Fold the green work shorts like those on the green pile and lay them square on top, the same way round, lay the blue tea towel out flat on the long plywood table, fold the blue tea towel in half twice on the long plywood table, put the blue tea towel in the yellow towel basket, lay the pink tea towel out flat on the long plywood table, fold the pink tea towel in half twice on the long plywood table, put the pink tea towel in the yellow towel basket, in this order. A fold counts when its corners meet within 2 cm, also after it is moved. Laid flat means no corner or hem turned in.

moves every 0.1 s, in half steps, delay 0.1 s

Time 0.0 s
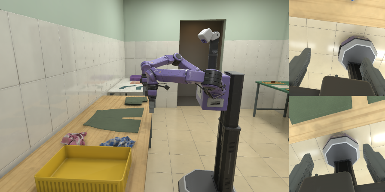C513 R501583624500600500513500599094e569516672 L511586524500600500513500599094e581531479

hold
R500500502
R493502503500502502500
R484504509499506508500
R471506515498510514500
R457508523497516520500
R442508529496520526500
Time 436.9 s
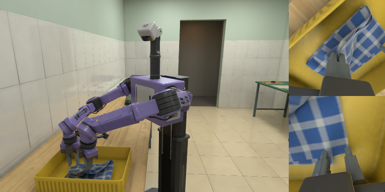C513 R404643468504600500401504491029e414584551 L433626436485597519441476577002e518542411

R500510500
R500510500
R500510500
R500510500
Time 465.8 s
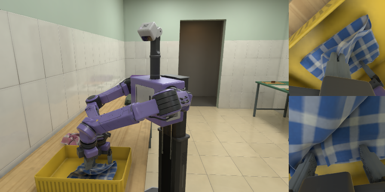C513 R440647471502600500401502514082e413581550 L433626436485597519441476577002e518542411

R502496500500498498494
R500488500
R498480500500498498497
R494470501500496500500
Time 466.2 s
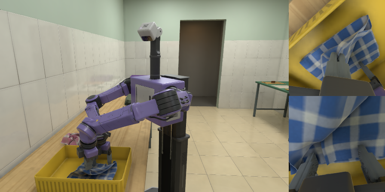C513 R441646471503600500401503513073e413581550 L433626436485597519441476577002e518542411

R487462502500494500500
R473456505500486502500e488480512
R454452508500480502495e487482516
R435448511500476502500
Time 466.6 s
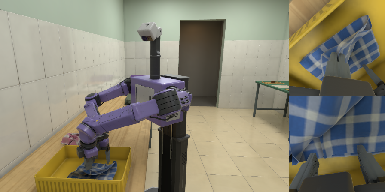C513 R438640471502600500400502509068e412578551 L433626436485597519441476577002e518542411

R425448513500474502500
R418450516500472502500
R418452516500470502500
R420456517500468502500e487486526
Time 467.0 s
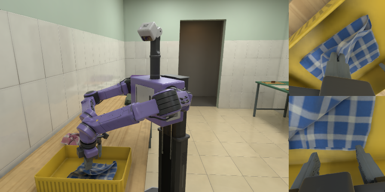C513 R425632474501600500400501492068e408573556 L433626436485597519441476577002e518542411

R424458517500464502497
R428462518500462500500
R430464520500460500500
R436468519500462500500
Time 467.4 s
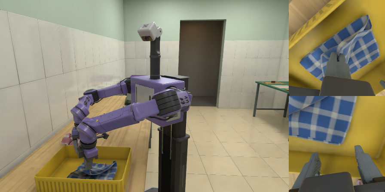C513 R415626476501600500403501475065e407572559 L433626436485597519441476577002e518542411

R444474519500466500500
R457480513500474500500e498502514
R468486509500482500500
hold
